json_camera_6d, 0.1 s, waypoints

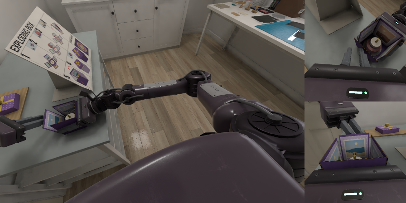R -361 73 454, -91 39 -11, -39 -75 53, 89. L -420 69 427, 28 -18 94, 92 31 -22, 20. Base. Camera 456, 0 -57 -82
{"right": {"position": [-0.361, 0.073, 0.454], "rotation": [-0.126, -0.529, -0.839, -0.386, -0.753, 0.533], "gripper": 0.089}, "left": {"position": [-0.420, 0.069, 0.427], "rotation": [0.255, -0.933, -0.252, 0.925, 0.312, -0.218], "gripper": 0.020}, "base": [0.000, 0.000, 0.000]}

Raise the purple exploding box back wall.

{"right": {"position": [-0.361, 0.074, 0.454], "rotation": [-0.131, -0.526, -0.841, -0.384, -0.755, 0.532], "gripper": 0.099}, "left": {"position": [-0.416, 0.068, 0.427], "rotation": [0.255, -0.933, -0.253, 0.925, 0.312, -0.219], "gripper": 0.040}, "base": [0.000, 0.000, 0.000]}
